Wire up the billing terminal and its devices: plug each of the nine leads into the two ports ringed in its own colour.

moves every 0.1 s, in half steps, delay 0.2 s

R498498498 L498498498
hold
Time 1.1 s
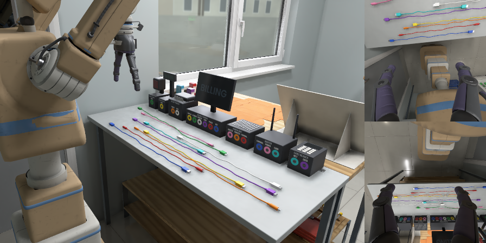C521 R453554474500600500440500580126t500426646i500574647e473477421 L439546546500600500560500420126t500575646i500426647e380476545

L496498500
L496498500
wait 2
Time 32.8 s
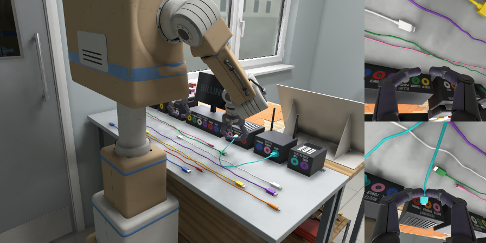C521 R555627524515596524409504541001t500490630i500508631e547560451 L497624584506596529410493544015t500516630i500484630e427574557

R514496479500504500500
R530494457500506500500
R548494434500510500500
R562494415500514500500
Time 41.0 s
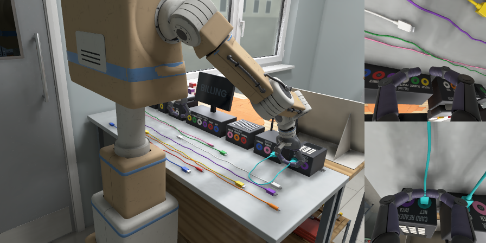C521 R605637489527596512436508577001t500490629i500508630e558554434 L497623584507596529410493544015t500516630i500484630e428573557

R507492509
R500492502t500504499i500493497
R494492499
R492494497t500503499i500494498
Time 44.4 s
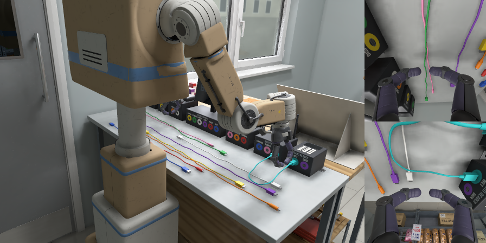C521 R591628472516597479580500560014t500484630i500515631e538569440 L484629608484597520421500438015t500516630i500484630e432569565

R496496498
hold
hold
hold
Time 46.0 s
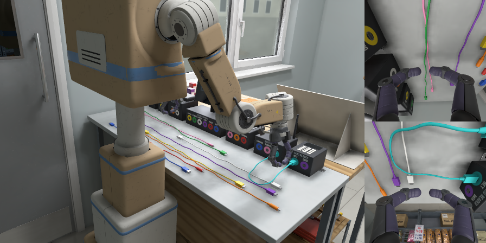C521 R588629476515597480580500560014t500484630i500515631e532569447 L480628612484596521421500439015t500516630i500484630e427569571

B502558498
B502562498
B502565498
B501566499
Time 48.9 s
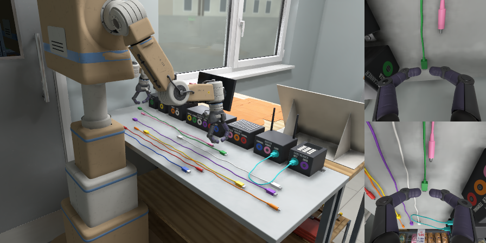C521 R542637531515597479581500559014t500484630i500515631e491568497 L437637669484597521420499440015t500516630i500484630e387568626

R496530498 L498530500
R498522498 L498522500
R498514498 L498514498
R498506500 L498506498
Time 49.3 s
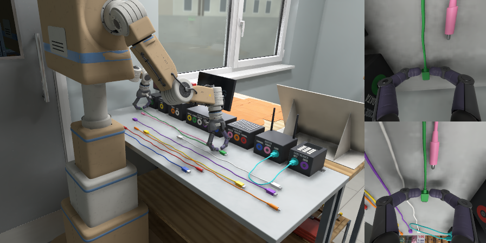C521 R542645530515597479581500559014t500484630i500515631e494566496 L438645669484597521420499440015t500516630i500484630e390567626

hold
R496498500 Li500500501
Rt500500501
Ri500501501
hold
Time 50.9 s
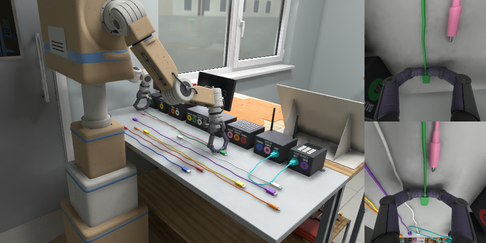C521 R542645530515597479581500559002t500489629i500508630e494566496 L438645670484597521420500440002t500511629i500492630e390567626

Lt500497499i500505498
R498498498i500492496 Lt500499500i500503499
hold
hold
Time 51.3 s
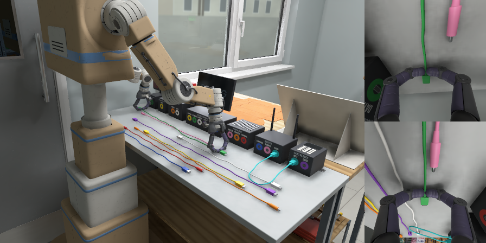C521 R542645530515597479581500559001t500490629i500507630e494566496 L438645669484597521420500440002t500510629i500492630e390567626

Lt500498499
hold
R498496498 L498496500
R498490498 L498492500
R496472502500498500500i500493496 L498474500500502498500
R493448507500496500500t500503499i500496498 L496448500500504498500
R482430522500484500500 L496436500500514500500
R468422547500468500500i500495497 L496438498500530502500i500504498
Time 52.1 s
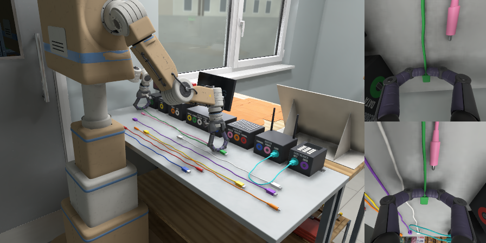C521 R542642531515597479580500560001t500490630i500507630e492567496 L438642670485597521419500441002t500510629i500492630e387568626

R458434566498454500500t500504498i500494497 L496458500500542502500t500497499i500505498
R453460576498448500500i500493496 L496486500500548500500t500496498i500506497
R449480578498446500500t500505497 L496502500500550500500i500507496
R447490575500444500500 L498504500500552500500t500495498
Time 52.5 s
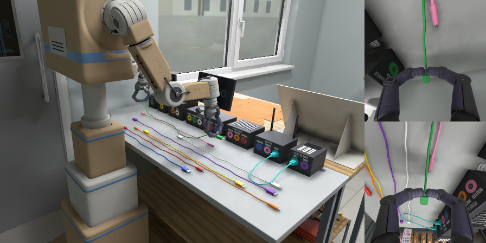C521 R535628542521597485561500579001t500490630i500508631e484570504 L438631670490597524407500463001t500510630i500492630e381570626

R447492575500444500500 L498504500500552500500t500495497i500508495
R445494575500444500500t500505497i500491495 L496504498500552500500
R445498573500444502500 L496502500500550500500
R445500571500444502500e517482532 L496502500500550500500
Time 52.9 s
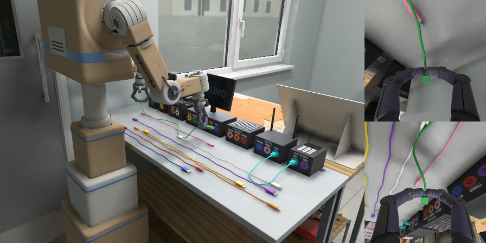C521 R522626562526596495517500598001t500490630i500508631e482570509 L438633670502597526400500507001t500510630i500492630e376572625

R447500569500444502500 L498502500500552500500
R447502569502446502500 L498502500500552500500
R449508570502446502500 L498502500498550500500
R456514566502446500500 L500504502498548500500
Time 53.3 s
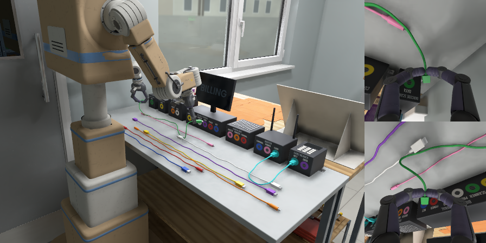C521 R512626576526596504480501598000t500490630i500507631e485566516 L438634670510597524408500540001t500510630i500493630e373573624

R467520557502454502500 L504504502500542500500
R477528550502462502500 L504504502500536500500
R491530537502472502500 L504504502500526500500
R502528522502482500500 L504504502500516500500
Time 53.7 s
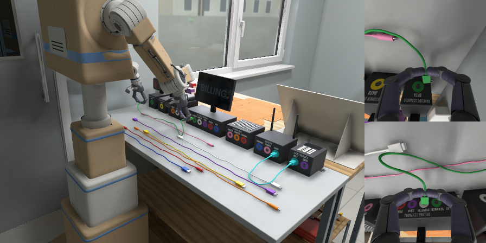C521 R503631590522597513446501584000t500490630i500507631e490560523 L438635671518597519427500569001t500510630i500493630e373572627

R507520511502490500500 L504502502500508500500
R507508507 L506498503
R508498505i500493496 L506496503
R504496500t500503498i500495497 L506496503
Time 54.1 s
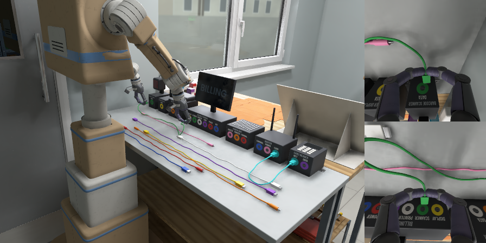C521 R504637595520597516436501577000t500490630i500507631e490557526 L439637672519597516436500576001t500510630i500493630e374570629

R502496498t500502499i500496498
hold
hold
hold
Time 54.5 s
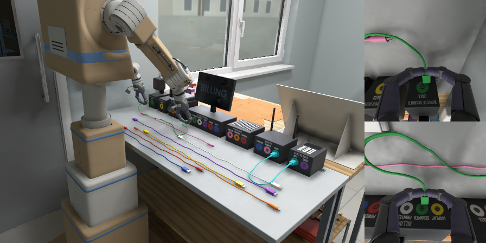C521 R505637596520597516436500577001t500490630i500508631e491557527 L440637673520597516435500576001t500510630i500493630e374570630

hold
hold
R500498496
L500494496
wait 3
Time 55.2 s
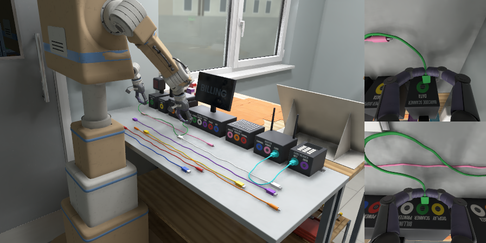C521 R505637596520597516436500577001t500490630i500508631e491557527 L440637672520597516435500576001t500510630i500493630e374570629

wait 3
R501494494502504496500 L505498490506504501500
R503494490505508494500 L509498485510508503500
R501494492504506496500 L507496487508504503500
hold
hold
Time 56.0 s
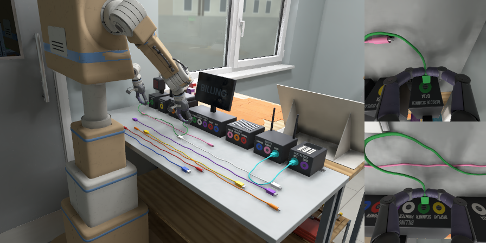C521 R505636595523596517439500579001t500490630i500508631e491558524 L442637671519596520438496578001t500510630i500493630e373570629

R500498498 L498496500
hold
hold
hold
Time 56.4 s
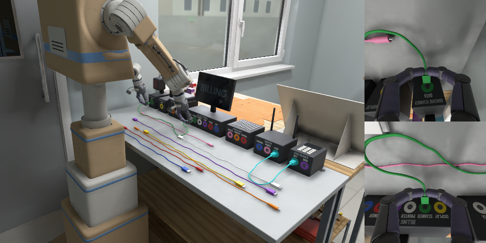C521 R505636595523596518439500579001t500490630i500508631e491558524 L442637671519596521438495578001t500510630i500493630e373570629

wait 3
R500496498502502498500 L500496498
R502498500502502496500 L502496498
R504498500502500496500 L504496500
R506498503 L506496503
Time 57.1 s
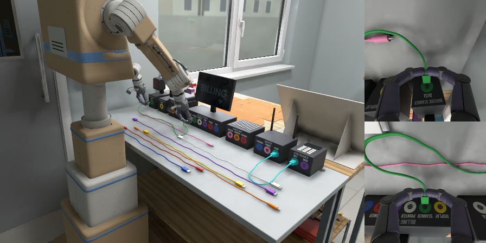C521 R506636595524595518440500580001t500490630i500508631e491558524 L442637671519596521438495578001t500510630i500493630e374570630

R508496505 L508496505
R508496505 L510496505
R508498505 L508496505
R508498505 L508496505
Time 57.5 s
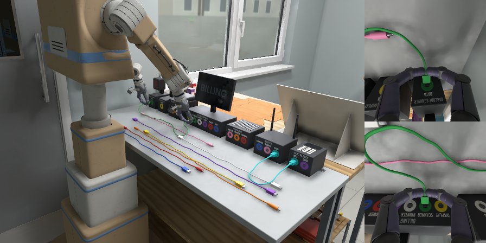C521 R507636597525595519439500580001t500490630i500508631e491557525 L444637672519596521438495578001t500510630i500493630e375569631

R508496503 L508498505
R508496505 L508496505
R509496507t500503498 L510494505
R511494507t500504498i500494497 L511494507
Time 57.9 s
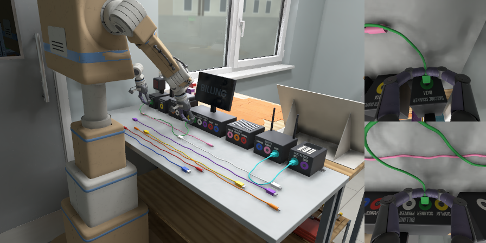C521 R509637598525595519439500579001t500490630i500508631e491556527 L445637673518596520438495578001t500510629i500493630e377568632

R513496507i500493496 L513494509
R515496507 L517494510
R500498498500500500500t500506497i500491495 L500496498500500500500
R500496496 L498496496500500498500
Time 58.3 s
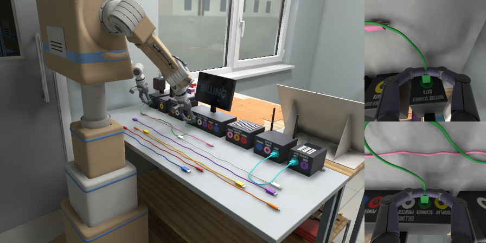C521 R510637599525595519439500579001t500490630i500508631e491555529 L446637674518596520438495578001t500510629i500492630e379567633

hold
hold
R500496498
hold
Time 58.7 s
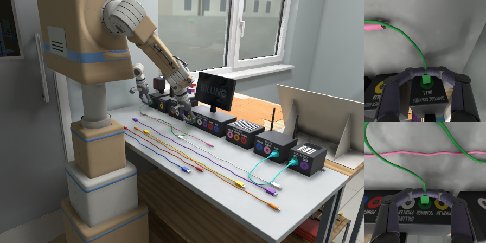C521 R510637599525595519439500579001t500490630i500508631e491555528 L446637674519596520438496578001t500510629i500492630e378568633

hold
R506494501502502500500 L504492500
R510494503 L508492505
R512494505 L511494507
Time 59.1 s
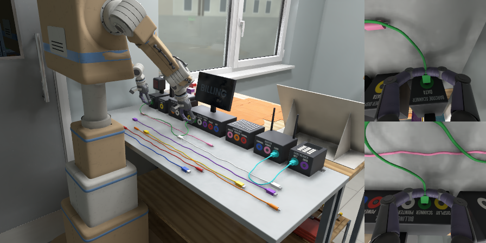C521 R509637599525595519439500579001t500490630i500508631e491555528 L446637674519596520438496578001t500510629i500492630e378568633

R515494507 L513494507502500498500
R517494510 L517492510
R521494512 L519492512
R523494514 L523492514
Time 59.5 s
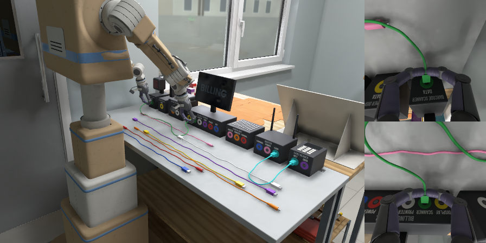C521 R510637599525595519439500579001t500490630i500508631e491554530 L446637674519596521438495578001t500510629i500492630e379567633

R525494516 L525492514
R521494512 L519494512
L519492512
hold
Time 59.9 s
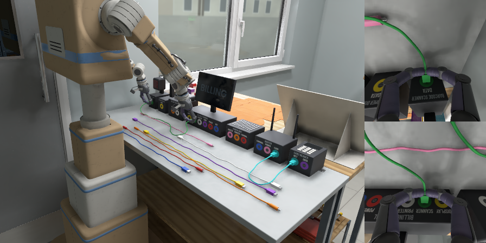C521 R511636600525595519439500579001t500490630i500508631e491553531 L447637675518596521438495578001t500510629i500492630e381566634

hold
R512494505 L512492505t500496499i500507497
R504496500t500504498i500493496 L504492500
R498496496i500493496 L498494496i500506498
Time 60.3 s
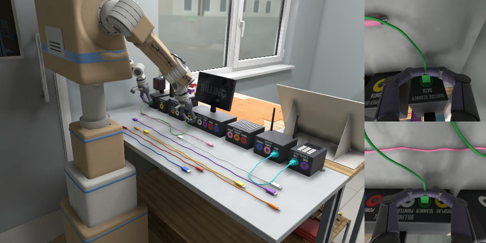C521 R511636600525595519439500579001t500490630i500508631e491554530 L447637675519596521438495578001t500510629i500492630e380566634

R495496491i500494497 L497494494t500497498
R495496491 L497496494t500497498i500505497
Rt500503498i500495497
Rt500502499i500496498 Lt500497499
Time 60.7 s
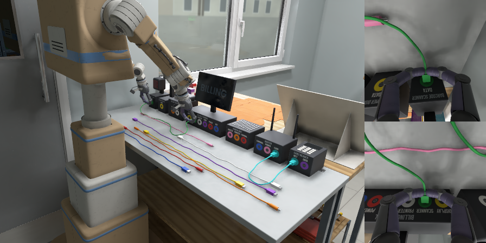C521 R511636600525595519439500579001t500490630i500508631e491555528 L447637675519596521438495578001t500510630i500492631e378568633

hold
Li500504498
Rt500500499i500498498 L496494496t500499499i500501499
R497492494t500497500i500503499 L496490496t500503500i500496500
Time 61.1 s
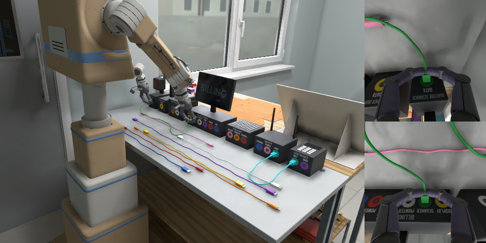C521 R510636599525595519439500580001t500490630i500508631e491556528 L447637675519596521438495578001t500510630i500492631e378568633

R493476489500502500500t500494500i500507499 L495474489500498500500t500505500i500493500
R490460481500508500500i500507500 L490456481500492500500t500505500i500493500
R490448461500522502500 L487446467500474500500
R497448442500536502500 L486448457498458498500
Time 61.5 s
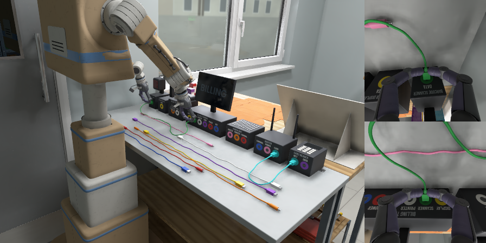C521 R508630596526595518443500582013t500485630i500514631e492557525 L445630672518596522434495575012t500515630i500486630e377569630

R508462432500548502500 L488462453498450498500
R516482435500552502500 L494482457500446500500
R520492440500554502500 L500492462500444500500
R521496444500554502500 L501496466498444498500
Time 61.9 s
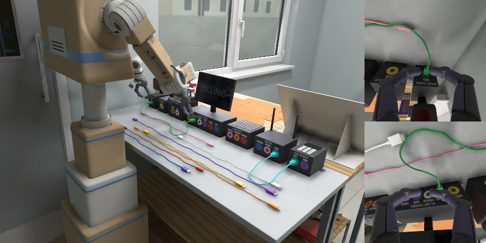C521 R510624584528595511470498596015t500484630i500515631e487564518 L443624664512596526413497550014t500516630i500485630e377573621

R523498446500554502500 L503496468498444498500
R525498448500554502500 L505496468500446498500
R527500450500554502500 L507498470500446498500
R529500452500552502500 L507502472498446498500
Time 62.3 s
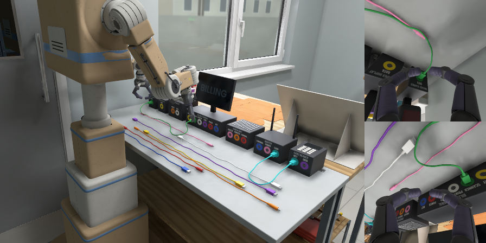C521 R516624572528596499511498599015t500484630i500515631e482568514 L443624657501596528400498509014t500516630i500485630e379573621

R531504453498550500500 L507506472498448498500
R531508451500550500500 L507506470498448498500
R531512447500550502500 L505512468500448498500
R527516448500546502500 L505516470500450498500
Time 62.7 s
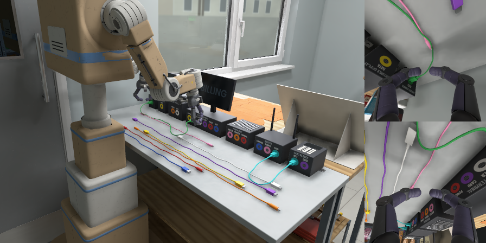C521 R524626560523596487553499585015t500484630i500515631e482569511 L445626650490596525407500464014t500516630i500485630e384572621

R522518456500540500500 L504518474498458498500
R520518462500532500500 L502518476498466498500
R515516469500524500500 L500516482500476498500
R508510479500514500500 L499510488500484498500
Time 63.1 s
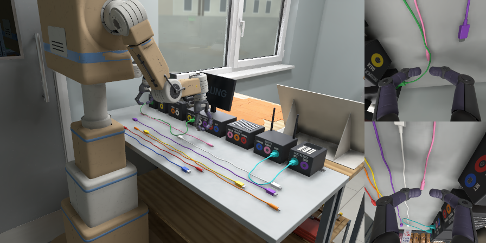C521 R529631551517597481574500567015t500484630i500515631e484569508 L446630645484596521422500438014t500516630i500485630e388571619

R503504488500506500500 L499504494500492500500
R498498496
hold
hold
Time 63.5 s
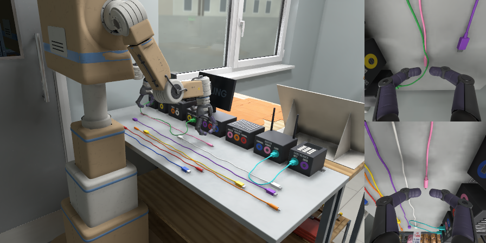C521 R530632549516597480578500563015t500484630i500515631e485569506 L446631644483596520425500434014t500516630i500485630e389571618

hold
hold
hold
R498496502 L496498500
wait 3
R498514502
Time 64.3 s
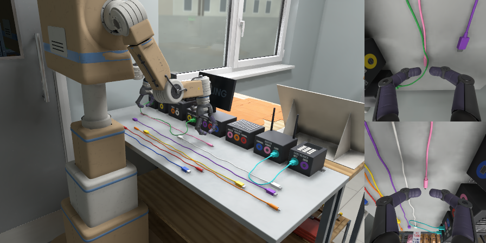C521 R530632549516597480577500563015t500484630i500515631e485569507 L446632644483596520425500434014t500516630i500485630e389571618

R497532506
R498538504 L498498500
R498538500
R498532500
